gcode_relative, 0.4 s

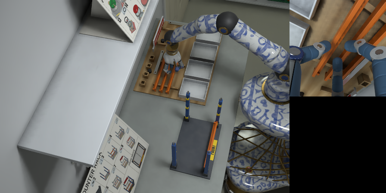R 600 -90 77, 0 0 -100, 100 -1 0, 27, tips 0 -21 146, 18 11 146, -19 10 147. Base. Camera 287 1074 1684, 21 -50 -84, -96 -28 -8

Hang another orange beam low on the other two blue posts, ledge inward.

G91 G1 X-0.3 Y-0.6 Z-1.5 A0.0 B0.0 C0.0 S26.4
